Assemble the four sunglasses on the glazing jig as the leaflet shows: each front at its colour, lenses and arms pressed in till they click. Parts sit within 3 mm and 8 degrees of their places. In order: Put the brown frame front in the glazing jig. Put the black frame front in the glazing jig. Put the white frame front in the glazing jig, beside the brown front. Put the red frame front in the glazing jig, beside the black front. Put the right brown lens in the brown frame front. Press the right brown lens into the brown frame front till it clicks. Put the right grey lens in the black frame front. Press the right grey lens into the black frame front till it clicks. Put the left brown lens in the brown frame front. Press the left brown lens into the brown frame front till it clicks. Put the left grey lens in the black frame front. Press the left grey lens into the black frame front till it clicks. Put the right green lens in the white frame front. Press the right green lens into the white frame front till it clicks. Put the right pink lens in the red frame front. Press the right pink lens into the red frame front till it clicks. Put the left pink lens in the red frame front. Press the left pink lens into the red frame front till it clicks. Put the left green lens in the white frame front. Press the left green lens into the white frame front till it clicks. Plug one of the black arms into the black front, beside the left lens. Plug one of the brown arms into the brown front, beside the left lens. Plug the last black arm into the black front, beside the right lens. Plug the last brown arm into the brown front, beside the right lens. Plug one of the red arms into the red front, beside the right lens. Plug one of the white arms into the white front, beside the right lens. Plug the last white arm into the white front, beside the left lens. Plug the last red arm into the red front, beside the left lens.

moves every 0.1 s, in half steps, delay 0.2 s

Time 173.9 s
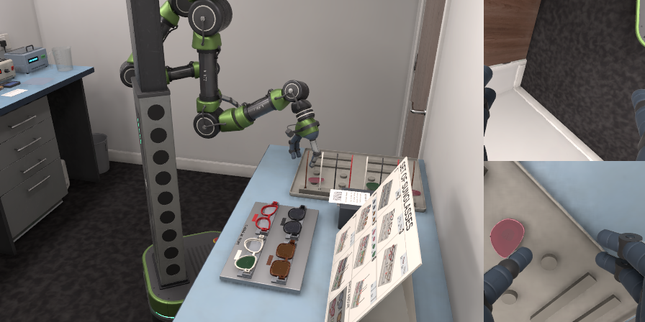C525 R552664600496600503441495581054t500464646i512535647m488534646e469642636 L478676745554584500416553493126t500575645i512426647m488426647e379620724

R541508489487492497500t500517496i500486498m500487498
R538510484485490496500t500496502i500501501m500503501
R525510474t500496501
R510510467491494498500
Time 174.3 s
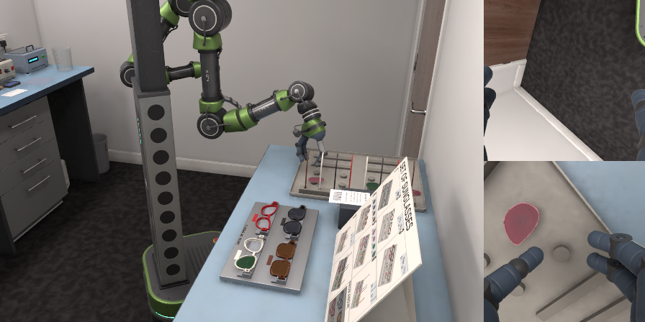C525 R558665598496600495438501578034t500476644i512527646m488526645e472642635 L478676745553584500416553493126t500575645i512426647m488426647e379620724

R496510462496498499500
R491510463m500501500
R488510466
R490508470
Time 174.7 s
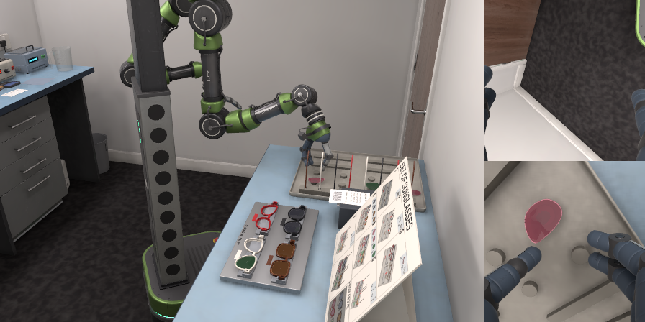C525 R560667593497600491435505576044t500469645i512530647m488531647e473642634 L478676745553584500416553493126t500575645i512426647m488426647e379620724

R491506475
R493504480
R495504484
R495504486
